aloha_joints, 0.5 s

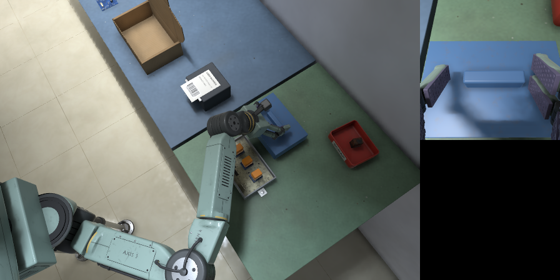R joints 49 100 -88 106 -120 62 62, 889 56 76, 73 8 -68, 10 -99 0, 90. Torso joints 538. Base. Camera 583 -269 992, 9 36 -93, 90 -43 -8
[0.861, 1.752, -1.538, 1.854, -2.098, 1.074, 1.084, 0.75, 0.538, 0.000, 0.000, 0.000]

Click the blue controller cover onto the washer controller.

[0.860, 1.749, -1.539, 1.853, -2.099, 1.072, 1.083, 0.49, 0.538, 0.000, 0.000, 0.000]
